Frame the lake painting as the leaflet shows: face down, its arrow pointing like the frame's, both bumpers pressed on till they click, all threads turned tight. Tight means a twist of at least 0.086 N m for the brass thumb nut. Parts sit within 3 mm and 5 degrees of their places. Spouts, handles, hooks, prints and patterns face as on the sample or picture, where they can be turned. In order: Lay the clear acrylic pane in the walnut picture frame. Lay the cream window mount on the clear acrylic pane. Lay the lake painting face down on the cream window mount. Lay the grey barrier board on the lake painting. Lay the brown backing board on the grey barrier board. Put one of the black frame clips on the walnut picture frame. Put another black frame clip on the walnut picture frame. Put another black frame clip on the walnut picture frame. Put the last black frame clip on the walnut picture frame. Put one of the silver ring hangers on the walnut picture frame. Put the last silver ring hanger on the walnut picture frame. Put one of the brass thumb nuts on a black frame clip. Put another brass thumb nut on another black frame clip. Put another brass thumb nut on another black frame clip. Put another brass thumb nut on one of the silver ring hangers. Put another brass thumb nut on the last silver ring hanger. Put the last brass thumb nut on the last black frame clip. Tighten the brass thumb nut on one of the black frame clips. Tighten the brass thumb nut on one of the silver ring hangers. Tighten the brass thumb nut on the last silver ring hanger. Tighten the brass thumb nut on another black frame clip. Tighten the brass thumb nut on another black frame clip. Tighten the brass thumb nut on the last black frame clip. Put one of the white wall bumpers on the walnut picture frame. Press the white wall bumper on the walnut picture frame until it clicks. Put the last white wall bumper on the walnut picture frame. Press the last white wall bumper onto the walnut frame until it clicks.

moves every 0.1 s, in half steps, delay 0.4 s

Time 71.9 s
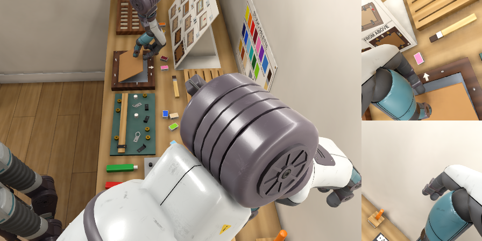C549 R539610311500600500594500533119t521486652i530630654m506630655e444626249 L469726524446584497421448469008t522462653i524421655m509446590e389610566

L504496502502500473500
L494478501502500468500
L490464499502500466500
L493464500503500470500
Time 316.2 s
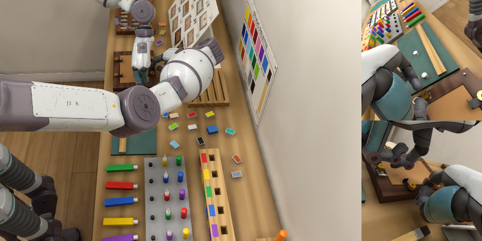C549 R497741516483598513426478563000t544596617i540636650m507550580e474670403 L469736501500600499480501598007t524461633i527422635m509446592e376630566

Ri498473506 L505502504499470498500
hold
Ri498473507
hold
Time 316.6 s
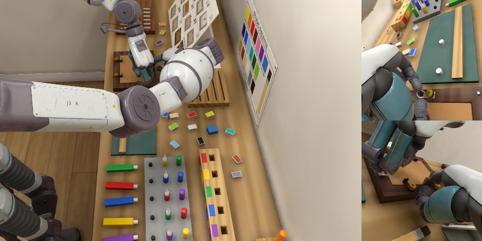C549 R496742516483598513425478563000t544596617i540636649m507550580e474670403 L470736503500600499438501578007t524461633i527422635m509446593e369625569

Ri497472507
Ri497473507 L502494508
L501482513
L503462524498498501500
L503444536
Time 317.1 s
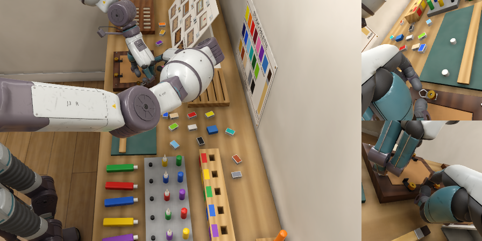C549 R497742516483598513426478563000t544596617i540636649m507550580e474670403 L470736503501600499431501573007t524461633i527422635m509446593e368625569

Ri498473507 L502430548496498500500
L501422558
L497424568
L496434573497500502500
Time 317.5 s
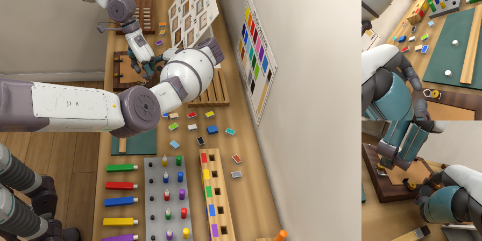C549 R497742516483598513425478563000t544596617i540636649m507550580e474670403 L470730506501600499431502572007t524461633i527422635m509446593e363621570

L494458581497498502500e466476502
L490486586
L490520583500498500500
L489552577501496502500
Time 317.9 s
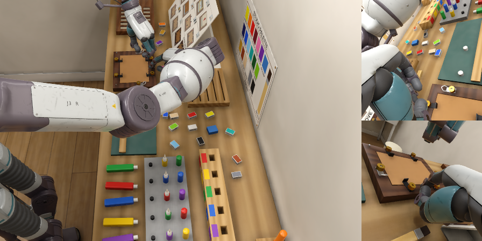C549 R497741516483598513425478563000t544596617i540636650m507550580e474670403 L469712519502600497430503571007t524461633i527422635m509446593e353615571

L492574568503496501500
L498588558504496500500
Ri498474506 L499590545
L501582537503498501500
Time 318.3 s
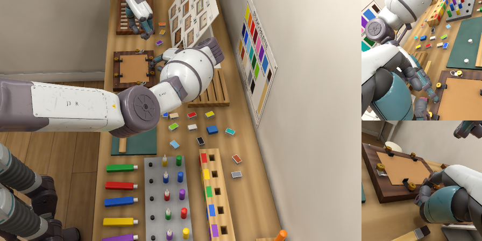C549 R497741516483598514426478563000t544596617i540636650m507550580e474670403 L467711536501600496429504570007t524461633i527422635m509446593e349614571

L502562527503498501500
L502542518
Ri497474506 L504522510
L502510503
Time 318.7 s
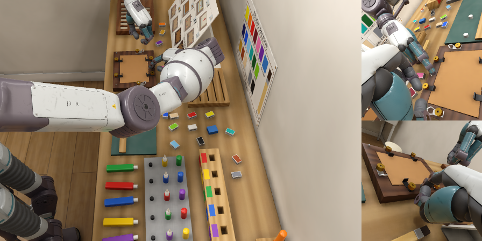C549 R497741516483598514426478563000t544596617i540636650m507550580e474670403 L466729547501600497427503569007t524461633i527422635m509446593e353621570

hold
hold
L500506500500516500500t500501500i499499500
L497506495500536500500
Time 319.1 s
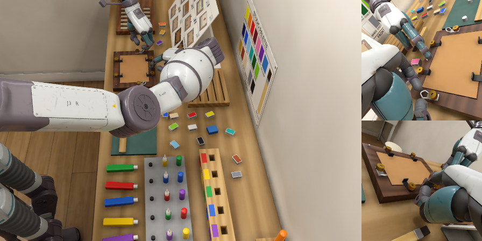C549 R497741516483598513426478563000t544596617i540636650m507550580e474670403 L466736550501600498427502568007t524461633i527422635m509446593e354623570

Ri498475505 L498506492500552500500e538510498
L496506490501562502500t500501500
L496506490501566502500
L495508491499562503500
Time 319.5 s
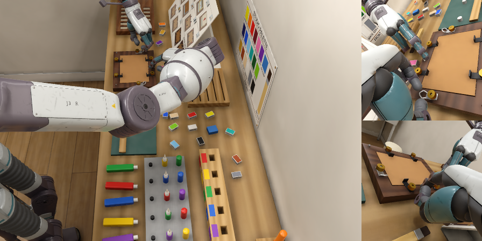C549 R496741516483598513426478563000t544596617i540636650m507550580e474670403 L465736549502600499436502577008t524462633i526421635m509446593e356624570

L494512494499548503500
Ri498474506 L498516497499530503500
Ri497473507 L500518500501514502500
L503516505501504502500
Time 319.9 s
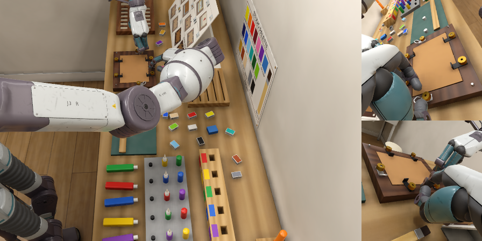C549 R497742516483598513426478563000t544596617i540636649m507550580e474670403 L463737547502600498478502598009t524463633i526421635m509446593e366627569

L509512511
L512506516
L505504516
L495504510
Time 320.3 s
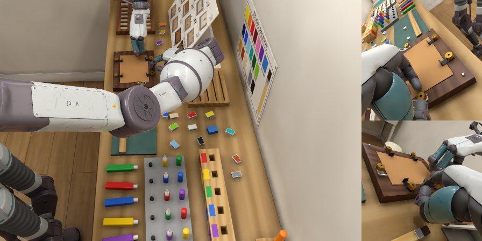C549 R497742516483598513426478563000t544596617i540636649m507550580e474670403 L463739547501600498492502600009t524463633i526421635m509446593e371629567

Ri498473507 L485504509i500501500
L480504510
L481506512
L485506509i501505498
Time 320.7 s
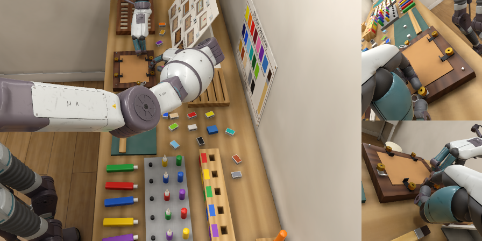C549 R497742516483598513425478563000t544596617i540637649m507550580e474670403 L463740549500600498492502600010t524463633i526419636m509446593e372630567

L494506487
L506506464i501506497
L513504468i500501499
L516504488i500499501
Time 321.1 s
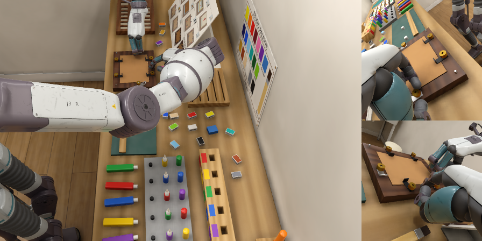C549 R497741516483598513426478563000t544596617i540636650m507550580e474670403 L460740549501600498492502600011t524463633i525417637m509446593e368629568

L518504498
L519504500t499497499
L522504501t498496499
L520504502t497496499
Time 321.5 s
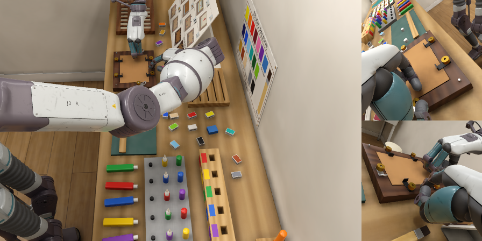C549 R497741516483598513426478563000t544596617i540636650m507550580e474670403 L461740544500600499492501600011t525465634i526422634m509446593e369629568

Ri498475506 L515504517t497495499
L505504532t498494498
L497502530t500497499
L490502518t501501500
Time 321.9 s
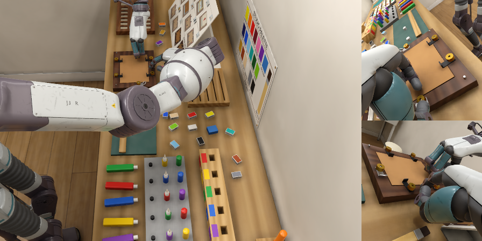C549 R497741516483598513426478563000t544596617i540635650m507550580e474670403 L464740545500600498492502600012t525466634i526421635m509446593e371630567

L485504509
L481506507i500502499
L481506512i500504498
L485506509
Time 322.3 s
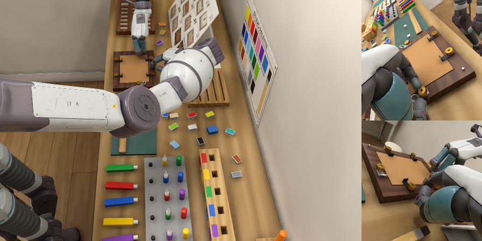C549 R497741516483598513426478563000t544596617i540636650m507550580e474670403 L463740549500600498492502600008t523461633i526419636m509446593e371630567

L496504486i501505498e497492502
Ri497475506 L507504463i501505498
L515502467i500501500
Ri497475505 L515506486
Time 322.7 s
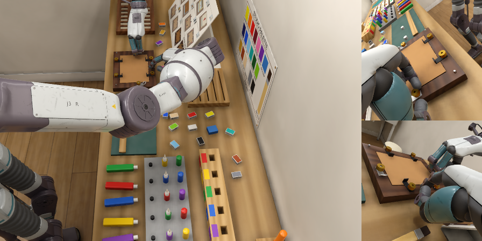C549 R497741516483598513426478563000t544596617i540636650m507550580e474670403 L459740550500600499492501600010t524463633i526419636m509446593e368629568

L518504498i500498501
Ri498476505 L520504502
Ri498476506 L519504500t498496499
Ri498475506 L517504501
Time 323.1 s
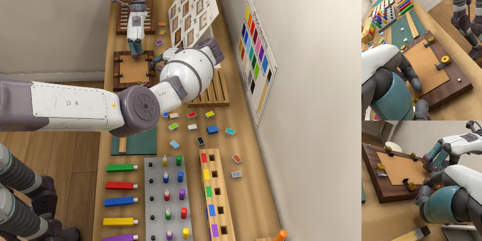C549 R496741516483598513425478563000t544596617i540636650m507550580e474670403 L461740544500600499492501600010t525465634i526422635m509446593e369629568

Ri498475506 L513506518t497495499
Ri498475506 L508506532
L497504530
L489504516t501501500
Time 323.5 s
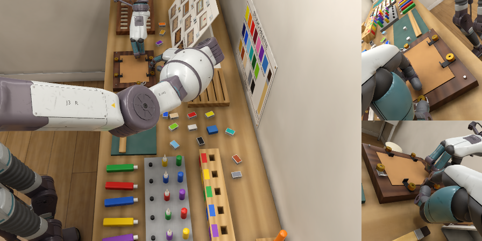C549 R496742516483598513425478563000t544596617i540636649m507550580e474670403 L463740545500600498492502600012t525465634i526421635m509446593e371629567

L485504509
Ri498475507 L481504507
L480506510i500504499
L485506509i500505498
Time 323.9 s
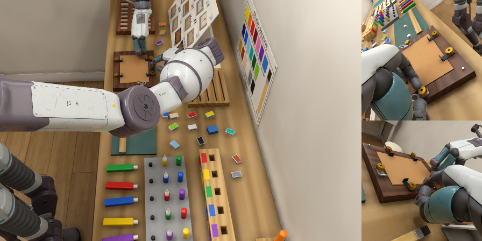C549 R497742516483598513426478563000t544596617i540636649m507550580e474670403 L463740549500600498492502600008t523461633i526419636m509446593e372630567

L496506486i500506498
L507504463
L513504468i500501500
L517502490i500499500
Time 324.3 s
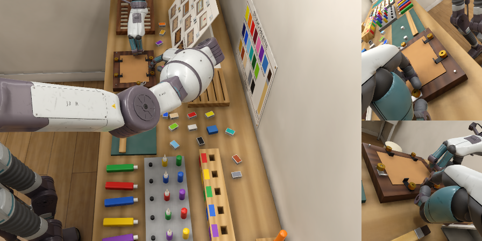C549 R497742516483598513426478563000t544596617i540637649m507550580e474670403 L459740549500600498492502600010t524463633i525418636m509446593e368629568

L518502498
L519504500i500499500
L519504500
L517504501t498496499
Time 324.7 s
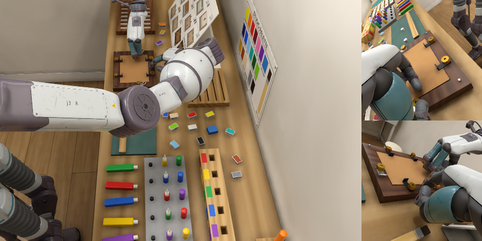C549 R497742516483598513426478563000t544596617i540636650m507550580e474670403 L461740544500600499492501600010t525465634i526422635m509446593e369629568

Ri497475506 L508506509
L498506515t498495498
L497504514t499495498
hold
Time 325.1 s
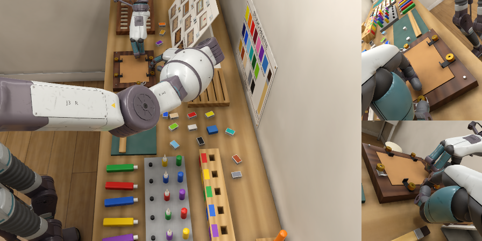C549 R497741516483598513425478563000t544596617i540636650m507550580e474670403 L463740545500600498492502600012t525466634i526421635m509446593e371630567

Ri498475506 L502504503t501501500
Lt501502501
L502504503
L507502512
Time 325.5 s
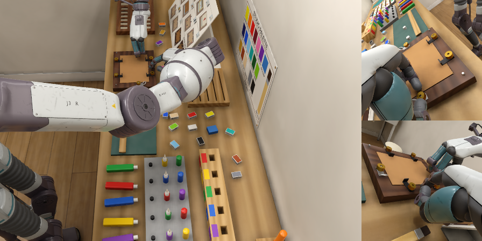C549 R497741516483598513425478563000t544596617i540636650m507550580e474670403 L463740546500600498492502600007t524461632i526421635m509446593e371630567

L513502520t500501500
L506504517
L495506510
L485506509
L480506510
L480506513i500503500
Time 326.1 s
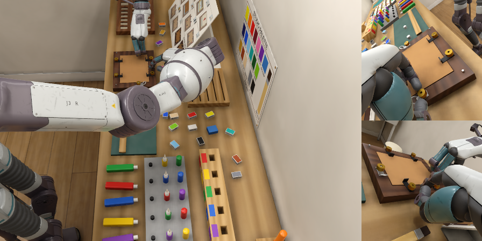C549 R497741516483598513425478563000t544596617i540636650m507550580e474670403 L464740549500600498492502600009t524462633i526421635m509446593e372630567

L485508509
L494508487i501506499
L506506464e504494502
L513504468i500502499
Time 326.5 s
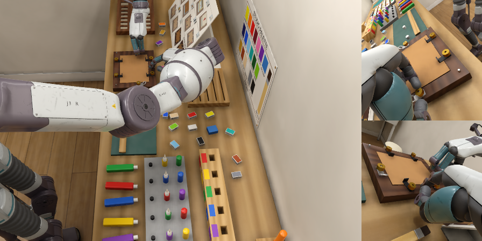C549 R497741516483598513426478563000t544596617i540636650m507550580e474670403 L461739549500600498492502600011t524463633i526417636m509446593e369629568

L516502488i500499500
Ri498475506 L518504498
L520504502t498497499
L520504502
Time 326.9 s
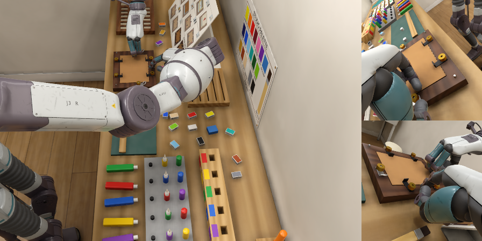C549 R497741516483598513425478563000t544596617i540636650m507550580e474670403 L460740545500600499492501600009t524463633i526422635m509446593e369628568

L518504503t497496499
Ri498476506 L513504518t497495499
L505504532
L497504530t500498500
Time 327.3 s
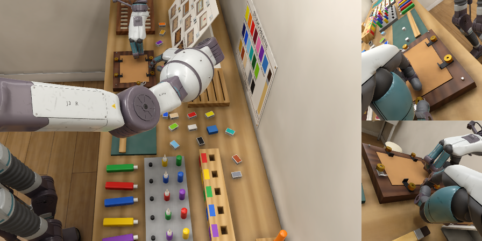C549 R496741516483598513425478563000t544596617i540635650m507550580e474670403 L462740544500600499492502600011t526465634i526421635m509446593e371629568

L492504517t501501500
L485506509
L479506508
L480506510
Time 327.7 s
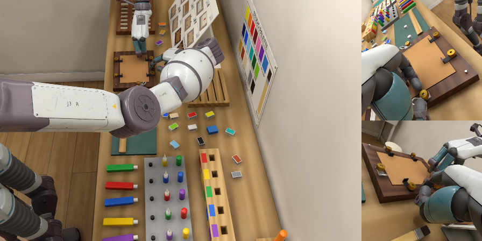C549 R497742516483598513426478563000t544596617i540636649m507550580e474670403 L464740548500600498492502600007t523461633i526421635m509446593e372630567

Ri498475506 L485506509i501505498
L494508487
L504508465i501507497
L512504467i500502499
